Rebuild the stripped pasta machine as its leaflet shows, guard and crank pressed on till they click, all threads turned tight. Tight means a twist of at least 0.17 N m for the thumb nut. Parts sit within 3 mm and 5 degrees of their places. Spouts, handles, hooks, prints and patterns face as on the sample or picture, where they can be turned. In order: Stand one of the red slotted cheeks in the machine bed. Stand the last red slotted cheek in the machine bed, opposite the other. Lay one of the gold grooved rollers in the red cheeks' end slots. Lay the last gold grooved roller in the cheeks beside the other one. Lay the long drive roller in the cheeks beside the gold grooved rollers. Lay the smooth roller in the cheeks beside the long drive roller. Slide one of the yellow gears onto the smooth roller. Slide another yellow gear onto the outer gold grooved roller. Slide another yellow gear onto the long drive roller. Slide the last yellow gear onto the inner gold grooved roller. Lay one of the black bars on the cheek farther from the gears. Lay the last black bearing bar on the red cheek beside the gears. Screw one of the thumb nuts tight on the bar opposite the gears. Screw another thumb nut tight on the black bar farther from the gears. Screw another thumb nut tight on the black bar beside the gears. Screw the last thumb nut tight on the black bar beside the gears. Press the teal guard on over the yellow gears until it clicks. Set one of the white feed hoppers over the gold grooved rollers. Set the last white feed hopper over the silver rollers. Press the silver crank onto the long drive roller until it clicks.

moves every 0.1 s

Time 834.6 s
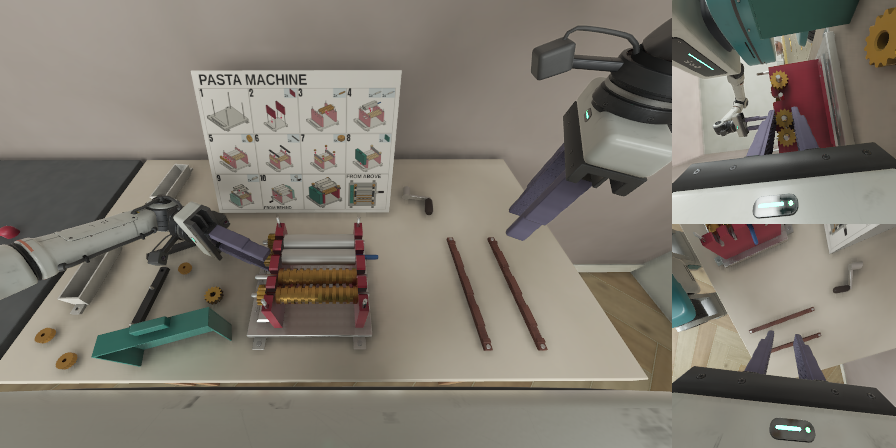C553 R568570306501600500547500588037e628510262 L470598306591500458501600500029e384564272 E500553

hold
hold
L502500500
L501500500500500500510
L500500500
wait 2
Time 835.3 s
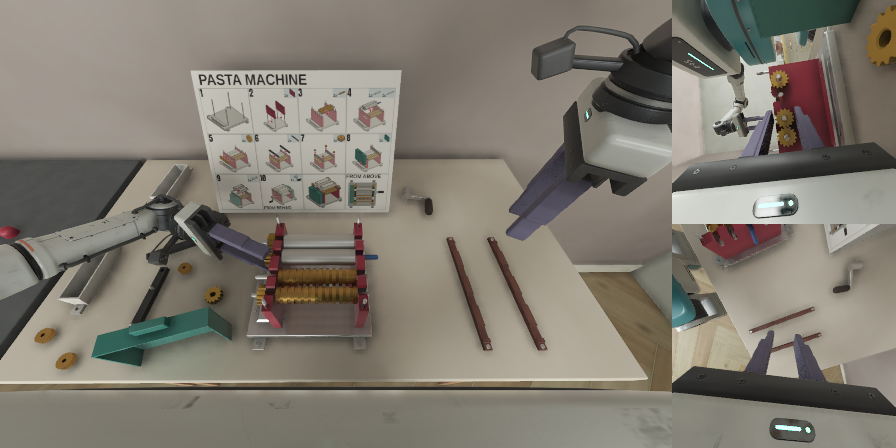C553 R568570306501600500547500588037e628510262 L470598306591499458501600500039e384564272 E500553

hold
hold
L492500500
L483500500500500501511
L476496499498503506500
L473491497495507513500
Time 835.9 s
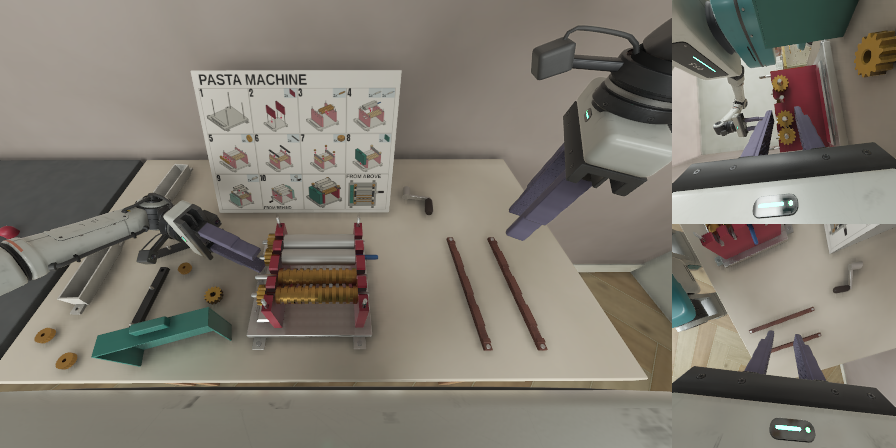C553 R568570306501600500547500588037e628510262 L464597306590502457497600499043e382562271 E500553

L477491496492510520500
L482493495490512525500e501474515
L483498493490512527500
L482503492491511528500
L482508490493509529500
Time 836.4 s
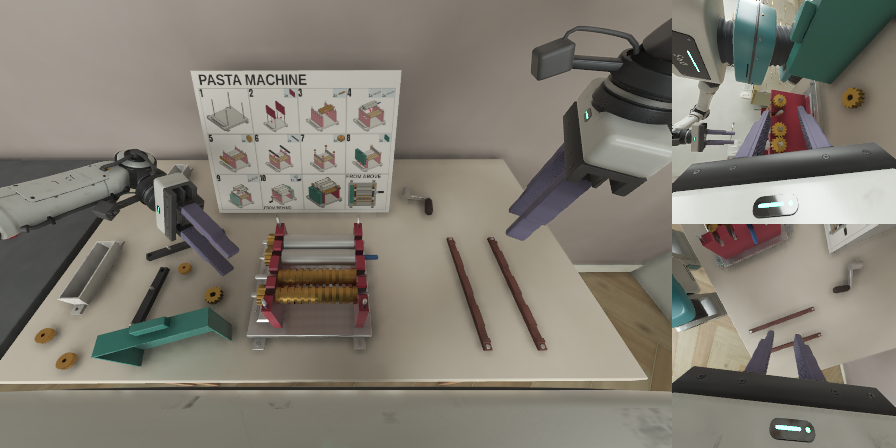C553 R568570306501600500547500588037e628510262 L453595302571531437452587488050e382549277 E500553

L483511490494508530500
L483513490495506530500
L482513491497505530500
L482512491498505531500
L483512492500504531500e507484510
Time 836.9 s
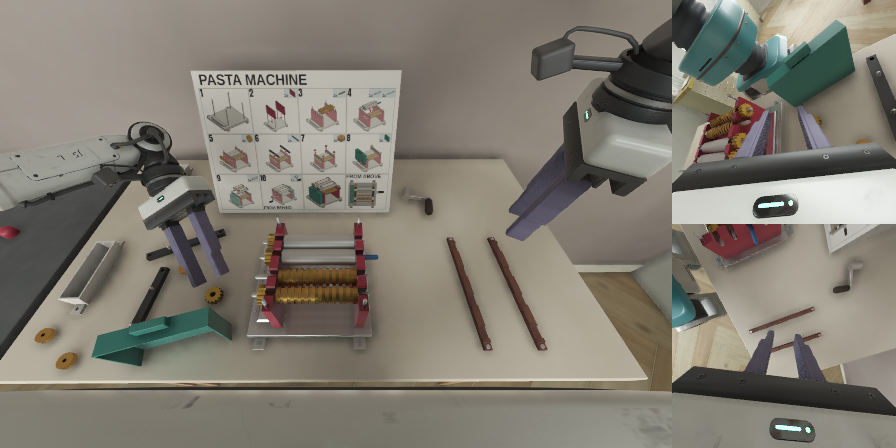C553 R568570306501600500547500588037e628510262 L443602297537558427411545490050e385542282 E500553

L485515494502502531500e508485510
L488517497503502529500
L492516499503501521500
L496513500502500513500
L499507500501500506500
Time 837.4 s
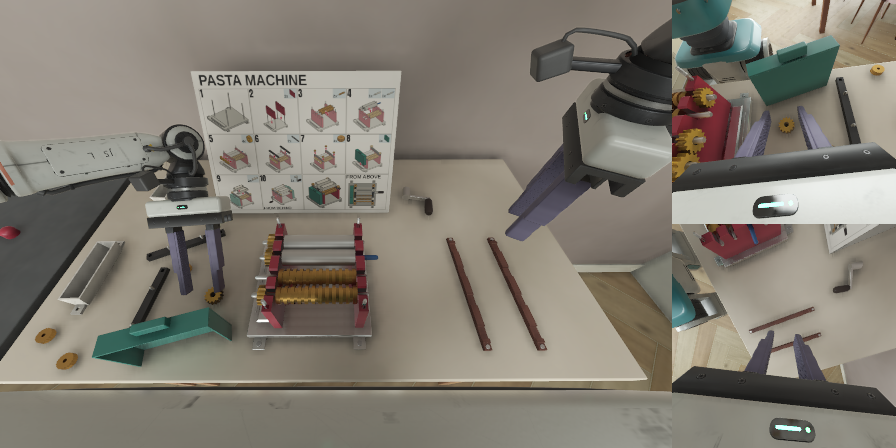C553 R568571306501600500547500588037e628511262 L437610295506570429400501493050e389538287 E500553

L500503499
hold
L500500500
hold
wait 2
L501505500
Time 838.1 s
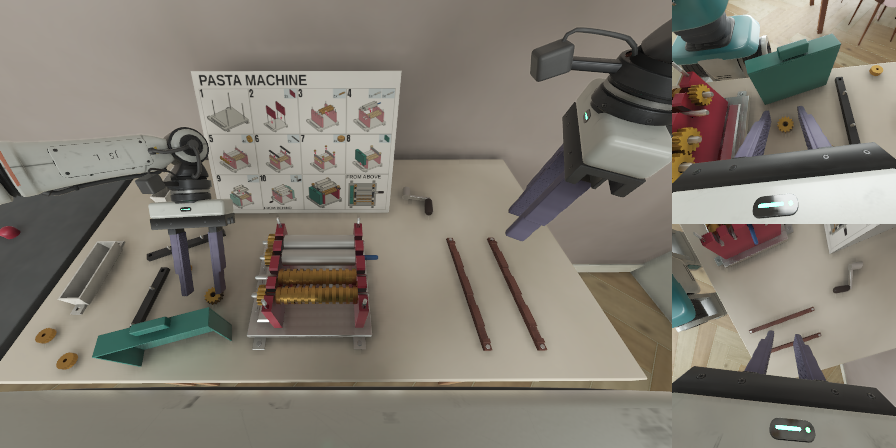C553 R568571306500600500547500588037e628511262 L437611295505571429400500493050e390538287 E500553

L501511499
L501516499
L501517500
L500514500
L500510500
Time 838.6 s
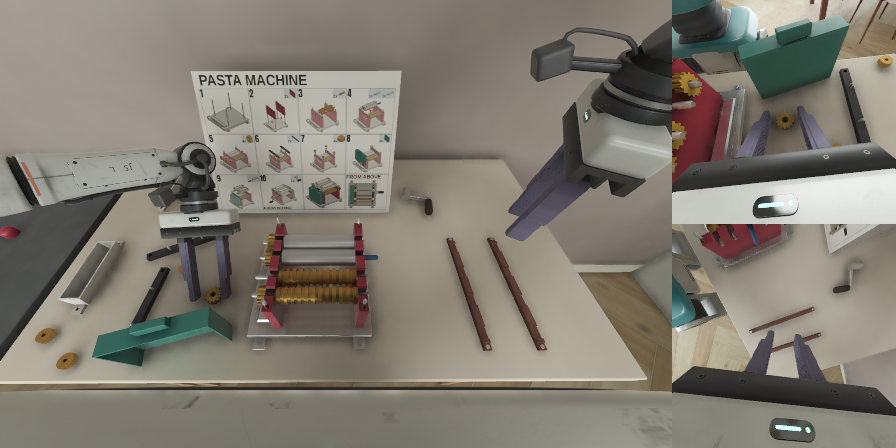C553 R568571306500600500547500588037e628511262 L438618295505571429400500493050e391541288 E500553

hold
L500502500
L500500500500500500460
L500500500500500500460
L500500500500500500460
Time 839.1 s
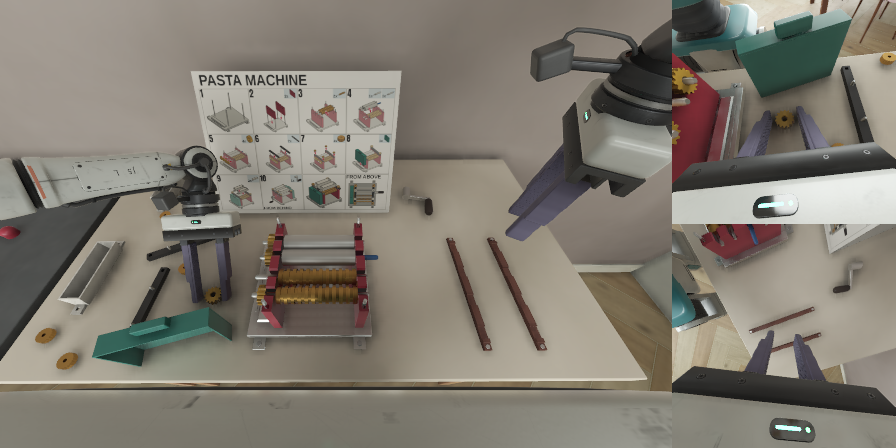C553 R568571306500600500547500588037e628511262 L438619295505570429400500493035e392542288 E500553

L500500500500500500465
hold
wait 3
L500492500
L500484500500501499500
L502479500498502491500
